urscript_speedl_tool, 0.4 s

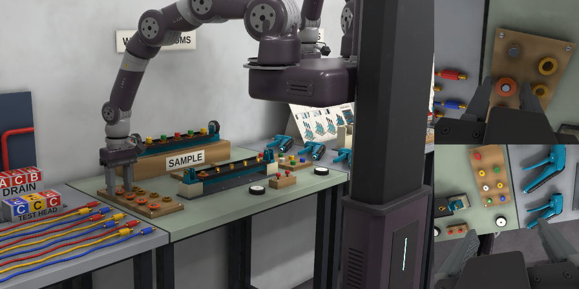R 308 222 1814, 0 100 0, 73 0 68, 94. L -277 465 1434, 0 100 1, 73 0 68, 45. Base. Camera 1298, 0 23 97, 100 0 0

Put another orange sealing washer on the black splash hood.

speedl(in_tool([0.000, 0.000, 0.000, 0.00, 0.00, 0.00]), a=5) # right
rq_move(0) # right
speedl(in_tool([0.000, 0.000, -0.001, 0.02, -0.01, 0.00]), a=5) # left
rq_move(240) # left
set_base([0.000, 0.000, 0.000])
